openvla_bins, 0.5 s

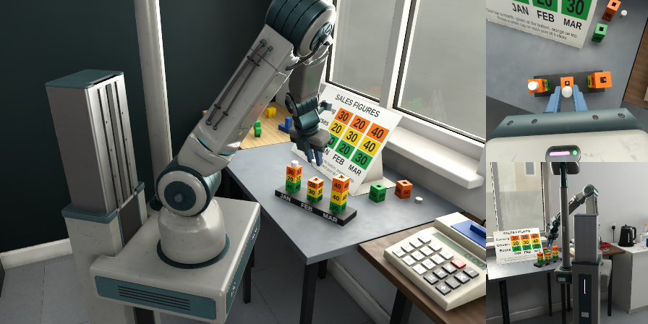R 215 -7 1139, 28 69 67, 72 31 -62, 21. Base. Camera 1414, 0 -90 -43

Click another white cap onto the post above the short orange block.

137 154 152 128 128 128 0 128 128 128
